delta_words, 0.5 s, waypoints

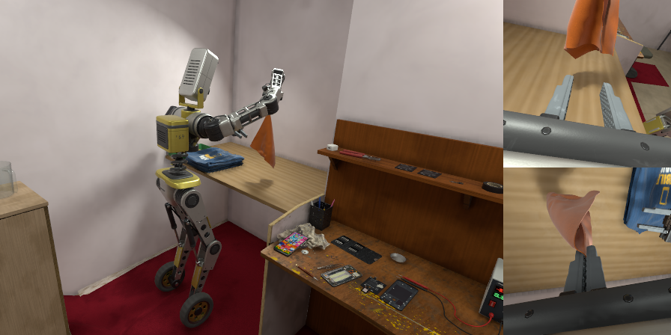R 119 235 1776, -13 98 13, -85 -18 49, 2. L -30 436 1927, 62 29 -73, -76 0 -65, 36. Base. Camera 1492, 2 32 95, 100 -6 0

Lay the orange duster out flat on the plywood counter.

R right 0 ccw 3 close 2 L right 3 up 1 near 3 tipaway 0 B500500500
